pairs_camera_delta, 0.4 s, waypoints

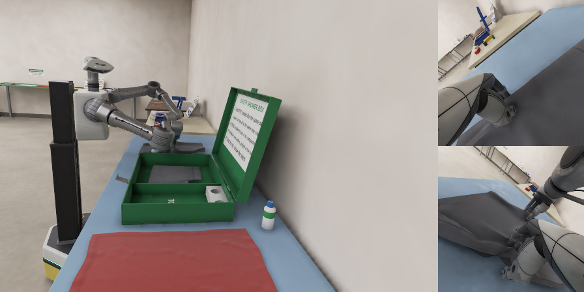R -335 40 1805, -9 95 30, -29 -31 90, 45, tips 14 21 134, 25 82 135, 6 83 135, -11 82 131. L -370 -22 1993, -7 98 19, 19 20 -96, 0, tips 19 -50 130, 20 -66 135, 6 -65 134, -11 -61 132. Base. Camera 557, 8 -96 -26

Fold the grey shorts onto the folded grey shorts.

R: position x=-2 y=+2 z=+5 rotation rx=-0.5 ry=-0.1 rz=+0.1 grip=-14 thumb thumb_x=+1 thumb_y=+14 thumb_z=-1 index index_x=-1 index_y=-8 index_z=-1 middle middle_x=+0 middle_y=-4 middle_z=+0 ring ring_x=+0 ring_y=-5 ring_z=+0 | L: position x=+0 y=+0 z=+0 thumb thumb_x=+3 thumb_y=-30 thumb_z=-18 index index_x=+2 index_y=+26 index_z=-11 middle middle_x=+0 middle_y=+10 middle_z=-5 ring ring_x=+0 ring_y=+0 ring_z=+0 | base forward=+0 left=+0 turn_left=+0.0
